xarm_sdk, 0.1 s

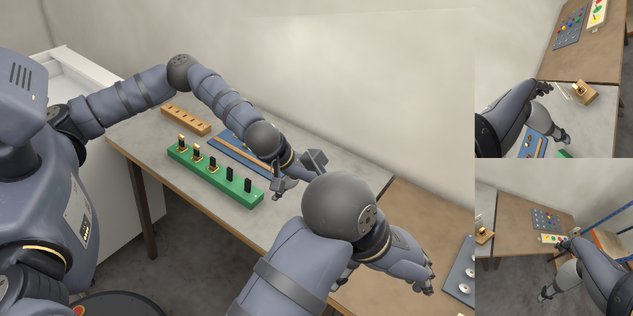R 579 -321 333, 0 0 -100, 100 0 0, 96, tips 15 -12 123, 21 106 124, 4 106 125, -13 107 122, -28 104 102. L 616 2 156, 4 14 -99, -99 14 -2, 96, tips 15 12 123, 21 -106 124, 4 -107 125, -13 -107 122, -27 -101 104. Base. Camera 313 -547 802, 19 73 -66, 97 -22 3
right.set_servo_cartesian([579.4, -320.8, 332.9, 180.0, 0.0, 90.0])
right.set_gripper_position(850)
right.move_thumb(14.9, -12.0, 123.1)
right.move_index(21.1, 105.7, 124.2)
right.move_middle(3.9, 106.3, 125.3)
right.move_ring(-12.5, 106.7, 121.6)
right.move_little(-28.2, 104.4, 102.2)
left.set_servo_cartesian([615.7, 1.6, 156.3, -178.7, 8.4, -98.0])
left.set_gripper_position(850)
left.move_thumb(14.6, 11.7, 123.1)
left.move_index(21.2, -105.9, 124.1)
left.move_middle(4.0, -106.5, 125.4)
left.move_ring(-12.7, -107.1, 121.8)
left.move_little(-27.4, -101.2, 103.9)
base.move(0.0, 0.0, 0.0)

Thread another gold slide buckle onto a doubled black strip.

right.set_servo_cartesian([579.2, -320.6, 333.1, 180.0, 0.0, 90.0])
left.set_servo_cartesian([649.2, -48.6, 152.9, -177.7, 9.7, -91.9])
left.move_thumb(14.6, 11.9, 123.4)
left.move_index(21.4, -106.2, 124.4)
left.move_middle(3.9, -106.5, 125.1)
left.move_little(-28.5, -104.2, 102.5)
